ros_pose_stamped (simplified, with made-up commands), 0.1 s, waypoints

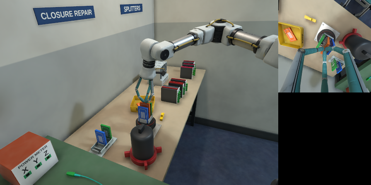R 633 -203 206, 14 0 -99, 1 100 0, 4, tips 0 -8 199, 7 4 199, -7 4 199. Base. Camera 298 510 669, 41 -79 -46, -90 -43 -6
pose: {position: {x: 0.6329, y: -0.2026, z: 0.2061}, orientation: {x: 0.007, y: 0.998, z: 0.001, w: 0.069}}
gripper: {position: 0.0036}
thumb: {thumb_x: 0.0000, thumb_y: -0.0084, thumb_z: 0.1992}
index: {index_x: 0.0068, index_y: 0.0041, index_z: 0.1989}
middle: {middle_x: -0.0071, middle_y: 0.0041, middle_z: 0.1991}
base: {forward: 0.0000, left: 0.0000, turn_left: 0.000}

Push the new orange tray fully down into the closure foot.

pose: {position: {x: 0.6330, y: -0.2014, z: 0.1851}, orientation: {x: 0.005, y: 0.997, z: 0.001, w: 0.072}}
gripper: {position: 0.0039}
thumb: {thumb_x: 0.0000, thumb_y: -0.0088, thumb_z: 0.1993}
index: {index_x: 0.0073, index_y: 0.0046, index_z: 0.1992}
middle: {middle_x: -0.0078, middle_y: 0.0046, middle_z: 0.1993}
base: {forward: 0.0000, left: 0.0002, turn_left: 0.000}
